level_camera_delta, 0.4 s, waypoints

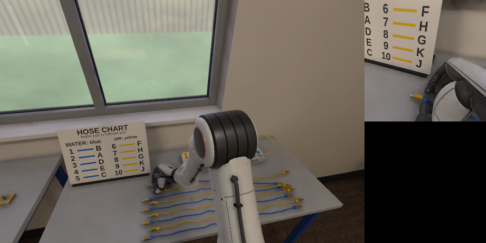R -153 772 541, -52 85 -12, -22 1 98, 10, tips 24 45 154, 25 90 157, 9 62 105, -14 57 94, -30 56 84. Base. Camera 774, 0 56 83, 100 0 0

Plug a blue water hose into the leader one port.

R500500500500500500490t500505500i501490499m500500500r500500500l500500500 B500501500
